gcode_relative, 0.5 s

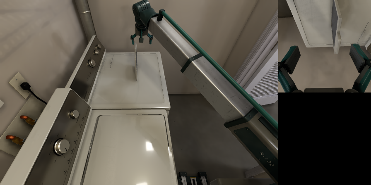R 857 514 1246, 34 0 -94, 0 100 0, 96. Base. Camera 33 517 1669, 68 2 -74, 0 -100 -2

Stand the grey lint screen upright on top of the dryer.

M2
